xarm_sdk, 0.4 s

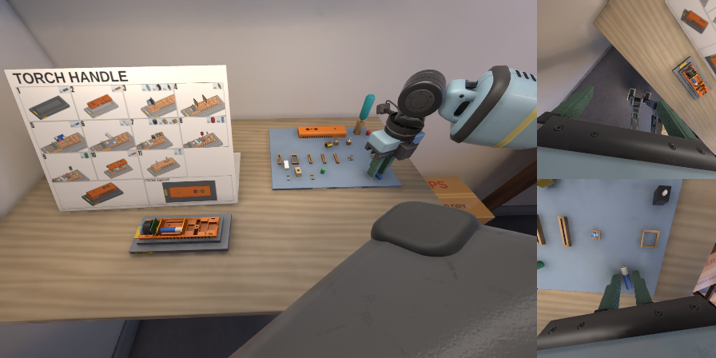R 365 -497 26, 0 0 -100, -26 -97 0, 22. L 469 289 265, 0 0 -100, 0 -100 0, 110. Base. Head -34 48. Camera 219 -44 409, 55 -38 -74, -56 -83 0
right.set_servo_cartesian([364.7, -497.1, 25.8, -180.0, -0.1, -14.9])
right.set_gripper_position(171)
left.set_servo_cartesian([469.0, 288.5, 265.0, 180.0, 0.0, 0.0])
left.set_gripper_position(850)
base.move(0.0, 0.0, 0.0)
head.move(-34.3, 48.1)

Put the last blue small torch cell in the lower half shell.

right.set_servo_cartesian([364.6, -497.2, 23.8, -180.0, -0.1, -14.9])
right.set_gripper_position(1)
base.move(0.1, 0.0, 0.0)
